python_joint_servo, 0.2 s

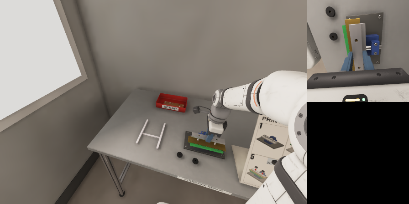R joints 0 1 125 0 54 -87, 426 -1 101, 0 1 -100, 100 -6 0, 24. Torso joints 395. Camera 8 170 590, 78 18 -60, 23 -97 0
arm.servo_j([0.007, 0.021, 2.185, 0.007, 0.936, -1.518])
arm.gripper.move(0.024)
torso.move(0.395)

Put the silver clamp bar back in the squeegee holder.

arm.servo_j([0.007, 0.029, 2.193, 0.007, 0.921, -1.518])
arm.gripper.move(0.018)
